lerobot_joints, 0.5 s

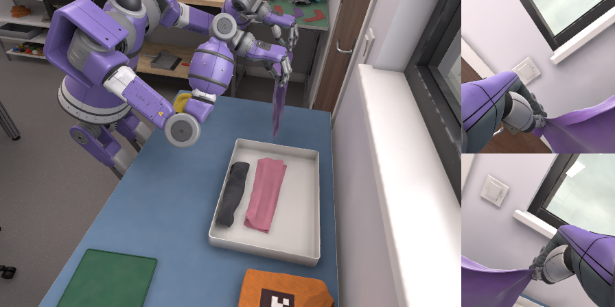R joints 79 13 -39 121 7 -104 46, 559 -34 326, 41 7 -91, 91 -3 41, 0, tips 13 41 125, 22 49 125, 3 49 126, -13 47 121. L joints 75 43 -28 125 31 -90 41, 562 188 325, 40 -1 -92, -91 4 -40, 0, tips 14 -39 125, 21 -48 125, 4 -46 124, -12 -47 122. Torso joints 431. Base. Camera 579 -829 762, -15 71 -69, 97 23 3
{"right_j1.pos": 78.7, "right_j2.pos": 13.4, "right_j3.pos": -38.5, "right_j4.pos": 120.7, "right_j5.pos": 6.8, "right_j6.pos": -104.1, "right_j7.pos": 46.0, "right_grip.pos": 0, "right_thumb_x.pos": 12.6, "right_thumb_y.pos": 41.3, "right_thumb_z.pos": 124.6, "right_index_x.pos": 21.6, "right_index_y.pos": 48.8, "right_index_z.pos": 125.2, "right_middle_x.pos": 2.8, "right_middle_y.pos": 48.9, "right_middle_z.pos": 126.4, "right_ring_x.pos": -12.5, "right_ring_y.pos": 47.0, "right_ring_z.pos": 121.2, "left_j1.pos": 75.1, "left_j2.pos": 42.8, "left_j3.pos": -28.2, "left_j4.pos": 125.3, "left_j5.pos": 30.9, "left_j6.pos": -89.5, "left_j7.pos": 41.2, "left_grip.pos": 0, "left_thumb_x.pos": 13.5, "left_thumb_y.pos": -38.7, "left_thumb_z.pos": 124.8, "left_index_x.pos": 21.4, "left_index_y.pos": -48.2, "left_index_z.pos": 125.0, "left_middle_x.pos": 3.9, "left_middle_y.pos": -45.5, "left_middle_z.pos": 124.5, "left_ring_x.pos": -12.3, "left_ring_y.pos": -47.3, "left_ring_z.pos": 121.7, "t1.pos": 431.0, "forward.pos": 0.0, "left.pos": 0.0, "turn_left.pos": 0.0}

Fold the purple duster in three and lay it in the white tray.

{"right_j1.pos": 79.8, "right_j2.pos": 13.7, "right_j3.pos": -37.3, "right_j4.pos": 120.8, "right_j5.pos": 7.6, "right_j6.pos": -104.4, "right_j7.pos": 45.1, "right_grip.pos": 0, "right_thumb_x.pos": 20.2, "right_thumb_y.pos": 81.2, "right_thumb_z.pos": 101.9, "right_index_x.pos": 18.0, "right_index_y.pos": 25.8, "right_index_z.pos": 113.1, "right_middle_x.pos": 5.7, "right_middle_y.pos": 34.4, "right_middle_z.pos": 117.8, "right_ring_x.pos": -12.5, "right_ring_y.pos": 46.8, "right_ring_z.pos": 121.1, "left_j1.pos": 77.5, "left_j2.pos": 41.1, "left_j3.pos": -29.2, "left_j4.pos": 125.6, "left_j5.pos": 28.6, "left_j6.pos": -92.9, "left_j7.pos": 42.9, "left_grip.pos": 0, "left_thumb_x.pos": 20.7, "left_thumb_y.pos": -78.9, "left_thumb_z.pos": 102.6, "left_index_x.pos": 18.1, "left_index_y.pos": -25.1, "left_index_z.pos": 112.6, "left_middle_x.pos": 5.2, "left_middle_y.pos": -35.4, "left_middle_z.pos": 118.7, "left_ring_x.pos": -12.3, "left_ring_y.pos": -47.5, "left_ring_z.pos": 121.7, "t1.pos": 431.0, "forward.pos": 0.0, "left.pos": 0.0, "turn_left.pos": 0.0}
